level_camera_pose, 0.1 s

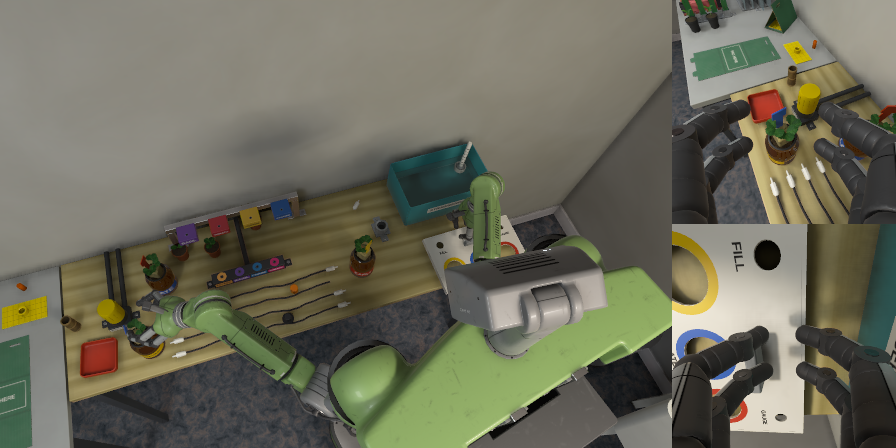R 438 1379 721, 0 100 0, -31 -1 95, 21, tips 18 -20 146, 18 18 145, -18 18 145, -18 -18 146. L -452 1165 350, -81 57 9, 11 0 99, 57, tips 18 37 147, 18 -37 147, -18 -37 147, -18 37 147. Base. Camera 1446, 2 88 47, 100 -2 0
R610845430500600500469499595021t500500500i500500500m500500500r500500500 L387791338419557509511500599057t500500500i500500500m500500500r500500500 B500500500

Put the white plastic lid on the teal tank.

R616840426499600501468499595028t500498501i500504501m500504501r500496501 L387791337419557509511500599057r500499500
